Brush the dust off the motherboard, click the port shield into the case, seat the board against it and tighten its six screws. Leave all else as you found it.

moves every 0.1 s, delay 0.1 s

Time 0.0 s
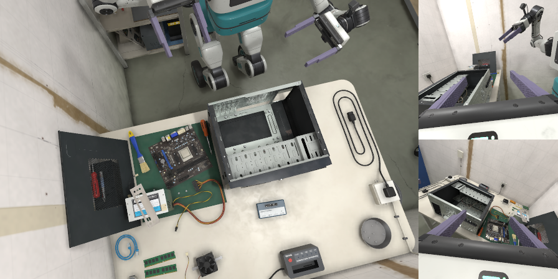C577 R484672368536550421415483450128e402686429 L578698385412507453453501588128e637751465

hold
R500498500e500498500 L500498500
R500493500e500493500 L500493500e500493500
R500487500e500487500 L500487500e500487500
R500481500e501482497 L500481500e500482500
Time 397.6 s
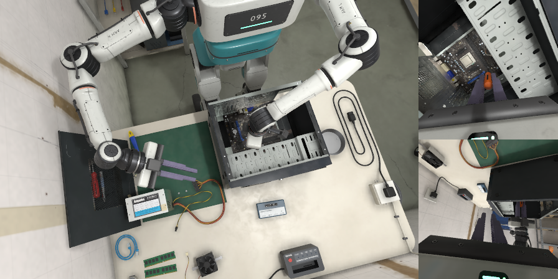C577 R488696270583553484518500598016e405660351 L540739309499600499477499403020e597638346

L497502501501510499500
L501502496501510500500
L502502500501509501500
L501502506500509501500
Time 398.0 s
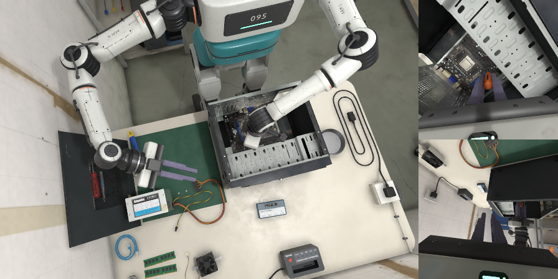C577 R488696270584553484518500598016e405660351 L540739309500600500465500406020e597639346

L499502506500510500500
L499502500501509500500
L499502497501505500500
hold
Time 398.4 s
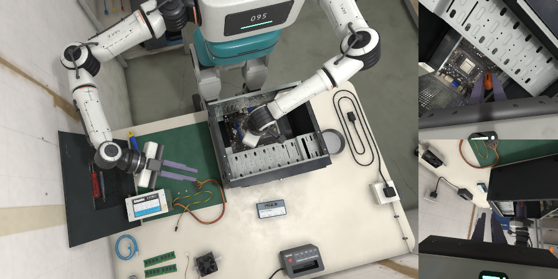C577 R488696270584553484518500598016e405660351 L540739310500600500453501412020e597640346

hold
L500502499499504501500
L499502499499508501500
L497502498499509500500
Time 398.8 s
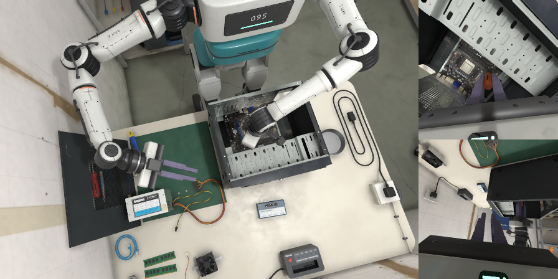C577 R488696270584553484518500598016e405660351 L540739310500600500449500414020e597640346

L496502498500510500500
L501502499500510501500
L507502502499509501500
L502502502499509500500
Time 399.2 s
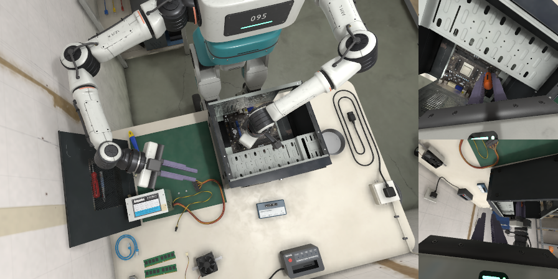C577 R488696270584553484518500598016e405660351 L539739309500600500437500422020e599640346

L495502502500509499500
L498502499501509499500
L504502498501510501500
L502502501501510501500
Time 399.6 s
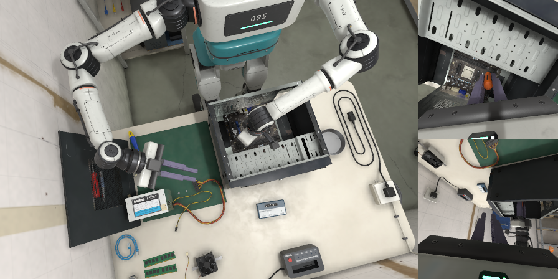C577 R488696270584553484518500598016e405660351 L539739309501600500427500431020e598641345

L497502505500509500500
L497502501500509500500
L501502495501509500500
L502502499500509501500
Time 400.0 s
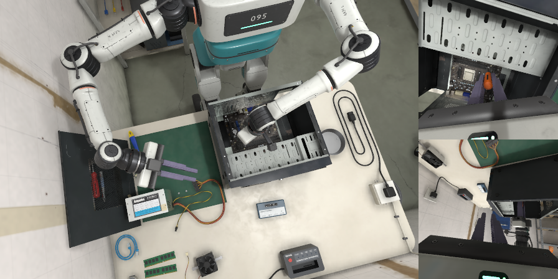C577 R488696270584553484518500598016e405660351 L539739309500600501417501444020e598642345

L501502505499510500500
L499502502499510500500
L498502496501509500500
L499502497501509500500
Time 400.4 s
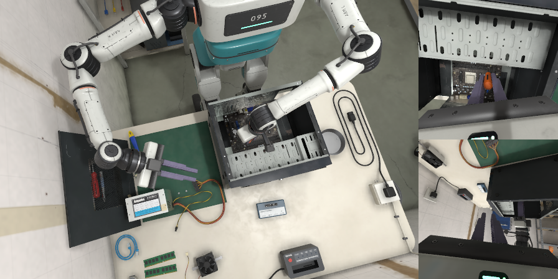C577 R488696270584553484518500598016e405660351 L540739310500600499411500454020e599643345

L500502501500509500500
hold
hold
hold
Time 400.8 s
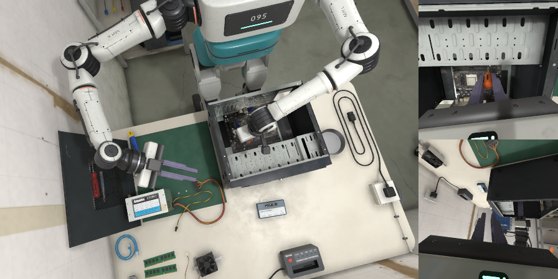C577 R488696270584553484518500598016e405660351 L539739309500600499407500463020e599643345

L501502501500504500500
L501502501500508500500
L504502501501509500500e501499500
L505502501501509500500
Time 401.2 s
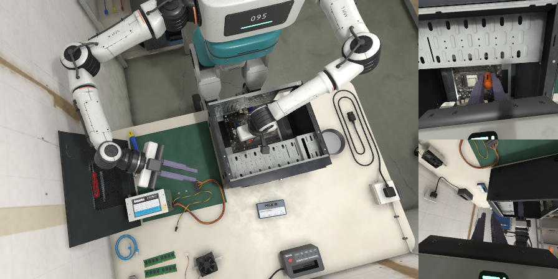C577 R488696270584553484518500598016e405660351 L540739309500600499405499470020e600642345

L499502502500510499500
L494502502501510499500
L498502499501509499500
L504502498501509500500
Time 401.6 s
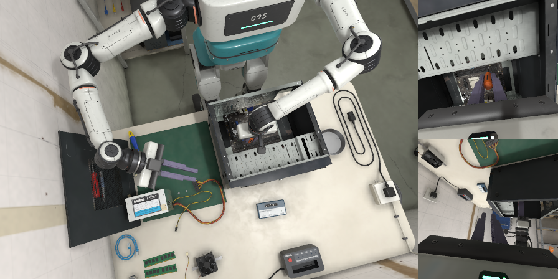C577 R488696270584553484518500598016e405660351 L539739310501600499401500484020e599643345

L502502501500509501500
L497502505500509500500
L498502501500509500500
L501502496501510500500
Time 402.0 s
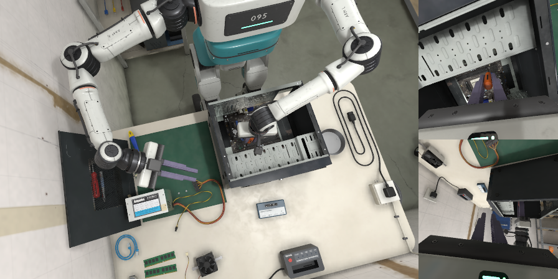C577 R488696270584553484518500598016e405660351 L539739310500600499400500498020e599643345

L503502499501509500500
L501502506500509500500
L499502502500509500500
L498502496501509499500
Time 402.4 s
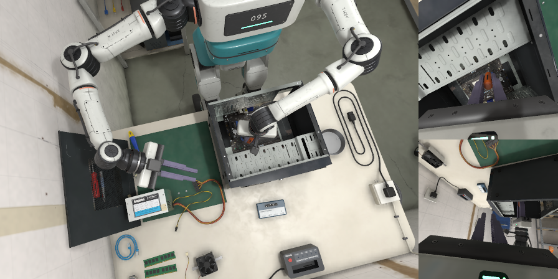C577 R488696270584553484518500598016e405660351 L540739310500600498401500512020e600644345

L501502499501509500500
L504502505499510501500
L503502504500510500500
L499502499501509499500
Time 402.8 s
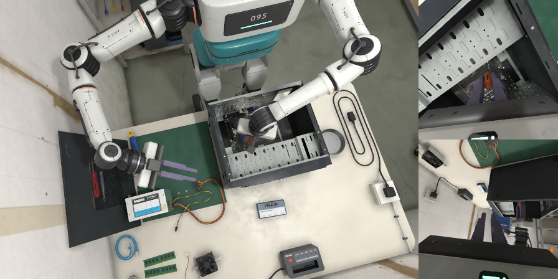C577 R488696270584553484518500598016e405660351 L540739310499600499403500526020e601644345

hold
hold
hold
L499502500499504501500
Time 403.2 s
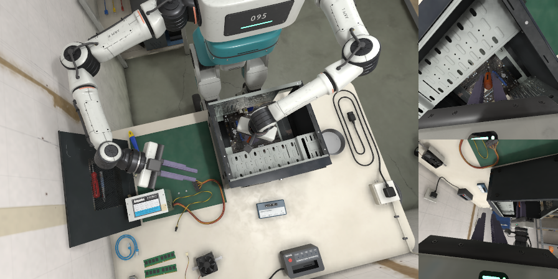C577 R488696270584553484518500598016e405660351 L540739310500600500405500531020e600645345

L499502499500508500500
L496502500500510500500
L495502501500510501500
L501502499500509501500
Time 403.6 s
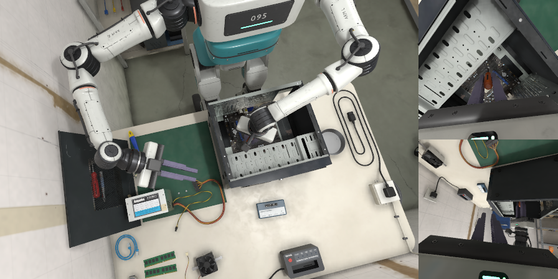C577 R488696270584553484518500598016e405660351 L539739310501600500409501542020e600645345

L506502497500509501500
L503502500500509501500
L498502504499509499500
L498502500499509498500
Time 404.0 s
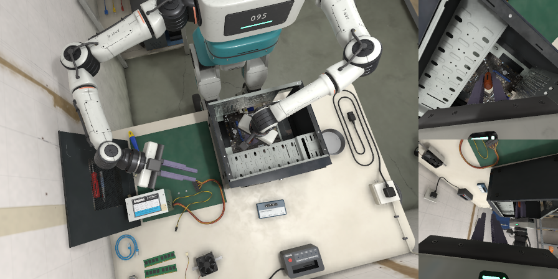C577 R488696270584553484518500598016e405660351 L540739310499600499416499554020e601646345

L502502495501509500500
L503502499501509501500
L501502506499509500500
L498502502499510499500
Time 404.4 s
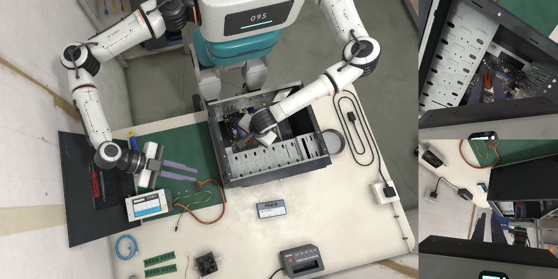C577 R488696270583553484518500598016e405660351 L540739309499600499424500565020e602646345

L498502495501510499500
L501502497501509500500
L504502504500509501500
L500502503500509500500
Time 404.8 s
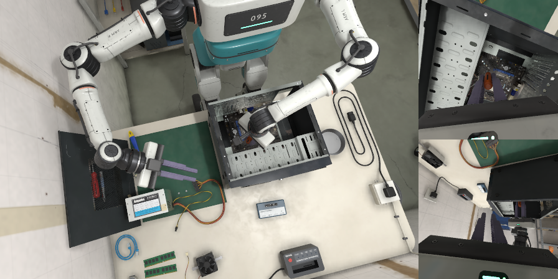C577 R488696270584553484518500598016e405660351 L540739309500600499434500575020e602647345

L495502498500509499500
L496502497500509500500
L502502500500509500500
hold
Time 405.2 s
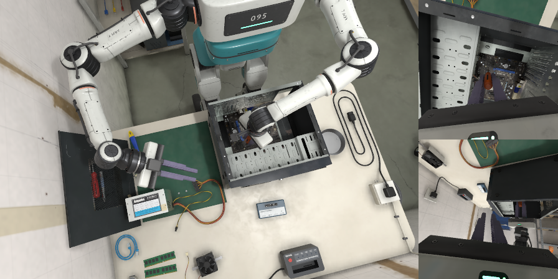C577 R488696270584553484518500598016e405660351 L539739309500600500445500583020e601647345

L502502501500502500500
hold
hold
L501502500500504499500
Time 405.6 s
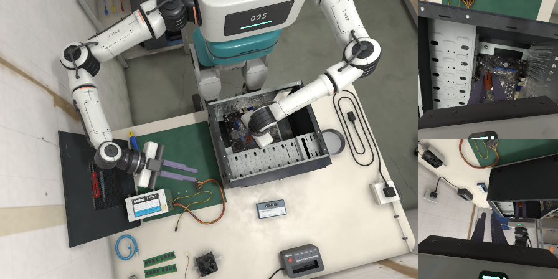C577 R488696270584553484518500598016e405660351 L539739309499600499448500585020e602647345

L502502500500508499500
L504502498500509499500
L505502498500509499500
L500502502500509499500
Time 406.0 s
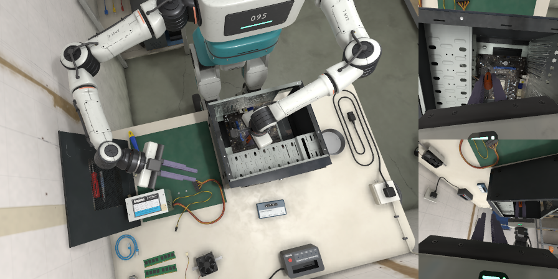C577 R488696270584553484518500598016e405660351 L540739309500600499459501591020e602648345

L496502506500509500500
L497502501501509500500
L502502495501509500500
L503502499501509500500
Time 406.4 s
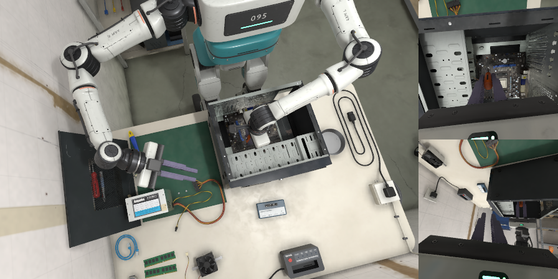C577 R488696270584553484518500598016e405660351 L540739309500600500470500596020e602649345

L501502506499509500500
L498502502500509500500
L498502496501509499500
L501502499501509500500
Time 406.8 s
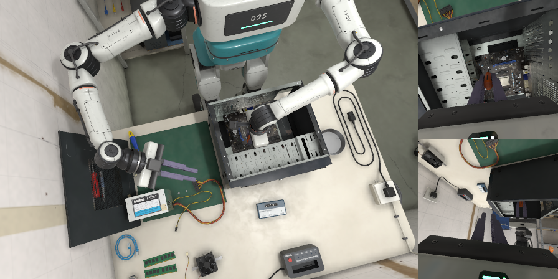C577 R488696270584553484518500598016e405660351 L540739309500600499484501599020e601649345

L503502504499510501500
L500502502500510500500
L495502498501509499500
L499502498501509500500
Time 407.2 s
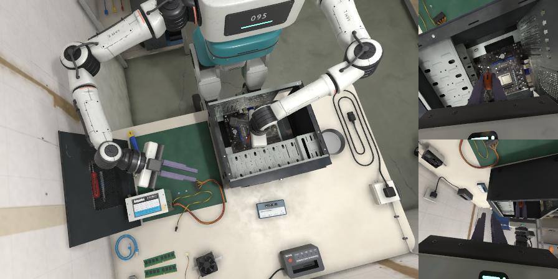C577 R488696270583553484518500598016e405660351 L540739309500600499498501600020e601649345

L506502500500509501500
L505502501500509500500
L499502501500508499500
L498502500500505499500
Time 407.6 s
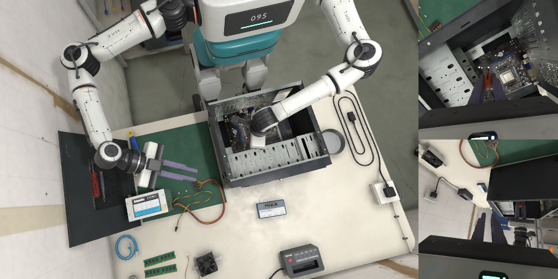C577 R488696270584553484518500598016e405660351 L540739309499600499513501599020e603650345

hold
hold
L499502500500500500500
L499502500500502500500
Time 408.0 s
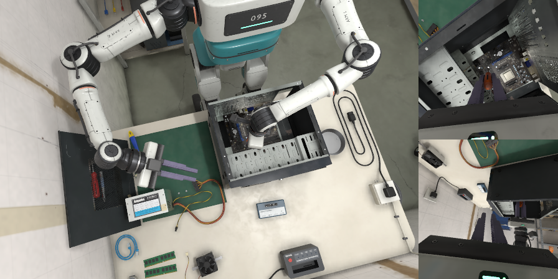C577 R488696270584553484518500598016e405660351 L540739309500600500515501599020e603650345

L499502500500506500500
L499502502500508500500
L497502504500509500500
L498502502500509500500
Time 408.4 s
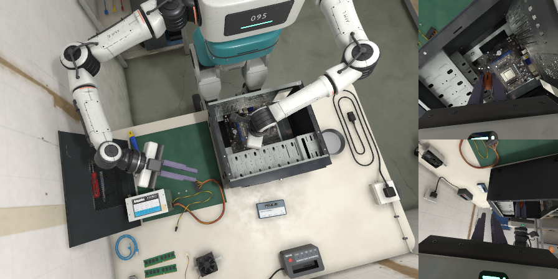C577 R488696270584553484518500598016e405660351 L540739309500600499523501597020e602650345

L501502497501509501500
L502502496502509501500
L502502502500509501500
L500502505499510500500
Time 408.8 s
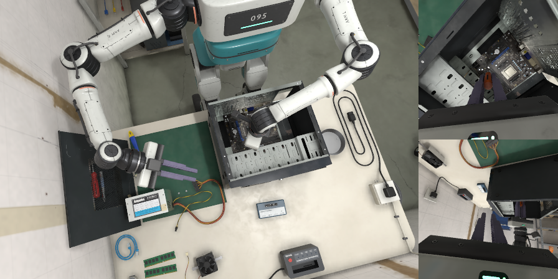C577 R488696270584553484518500598016e405660351 L540739309500600500536500593020e603650345

L498502499500510499500
L498502496501509499500
L502500501501509500500e502497501
L502500503499509501500
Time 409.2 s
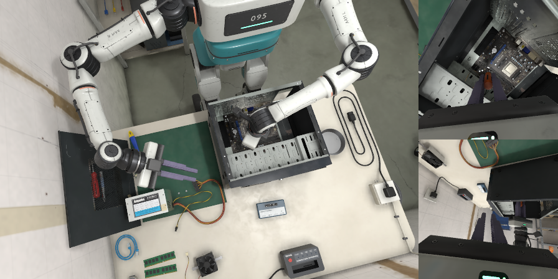C577 R488696270584553484518500598016e405660351 L540740309501600500549499587020e602650345

L497500500499509501500
L496500498501509499500
L502500499501509500500
L504500501500509501500
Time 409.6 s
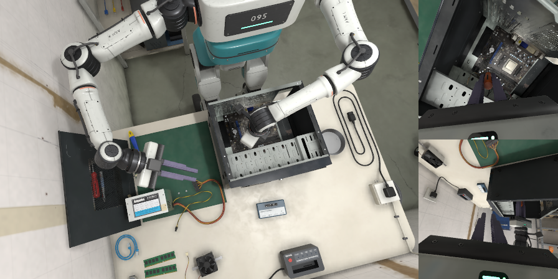C577 R488696270584553484518500598016e405660351 L539740309501600500561499579020e602651345

L498500502499509501500
L495500501500509499500
L497500500501509499500
L501500499501507501500
